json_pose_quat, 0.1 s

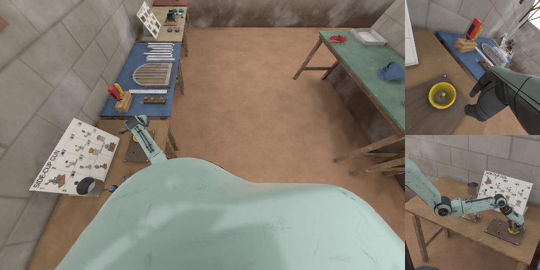R 725 180 114, -1 -1 -100, 100 -4 -1, 11, tips 20 35 149, 21 78 150, 8 52 89, -13 48 79. Base. Camera 92 -24 942, 46 -18 -87, -36 -93 0
{"arm": {"position": [0.725, 0.180, 0.114], "rotation": [0.000, -0.721, -0.693, 0.006], "gripper": 0.011, "thumb": [0.020, 0.035, 0.149], "index": [0.021, 0.078, 0.150], "middle": [0.008, 0.052, 0.089], "ring": [-0.013, 0.048, 0.079]}, "base": [0.000, 0.000, 0.000]}

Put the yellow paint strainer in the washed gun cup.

{"arm": {"position": [0.732, 0.217, 0.099], "rotation": [-0.001, -0.684, -0.729, 0.001], "middle": [0.008, 0.053, 0.088], "ring": [-0.013, 0.048, 0.080]}}
